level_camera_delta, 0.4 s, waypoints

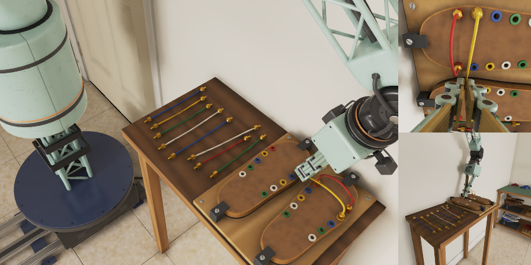R 243 688 484, -18 94 28, -84 0 -55, 3. Base. Camera 760, 0 75 66, 100 0 0

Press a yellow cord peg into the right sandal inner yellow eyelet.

R501493498500500500497 B501500500
